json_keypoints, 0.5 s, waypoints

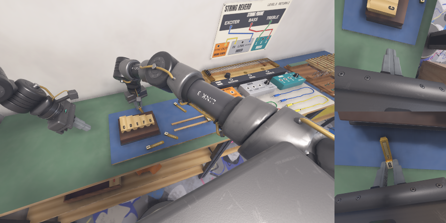R 675 -104 30, 0 0 -100, -18 98 0, 14. L 528 136 158, -4 -39 -92, -99 11 0, 0. Base. Camera 121 -32 603, 59 -27 -76, -42 -91 0
{"right": {"points": [675.4, -103.5, 150.0, 678.4, -120.4, 30.0, 672.4, -87.1, 29.9]}, "left": {"points": [533.7, 182.3, 268.1, 518.5, 136.8, 157.6, 538.4, 134.7, 157.6]}, "base": [0.0, 0.0, 0.000]}

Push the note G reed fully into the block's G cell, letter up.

{"right": {"points": [643.5, -105.3, 217.1, 647.9, -114.0, 97.0, 638.2, -96.5, 97.1]}, "left": {"points": [537.6, 171.0, 264.7, 522.4, 125.5, 154.2, 542.4, 123.4, 154.2]}}
